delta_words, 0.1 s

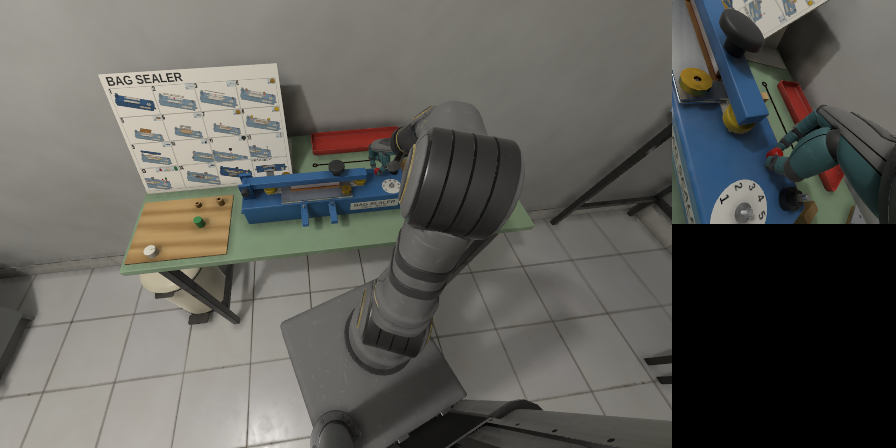R 110 510 506, 0 100 0, -60 0 80, 3, tips 15 27 104, 13 48 105, 5 38 53. Base. Head -25 57. Camera 1374, 0 84 54, 100 0 0

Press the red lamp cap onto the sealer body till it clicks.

R down 2 tipaway 0 close 3t505538477i509464475m500500500 B500500500
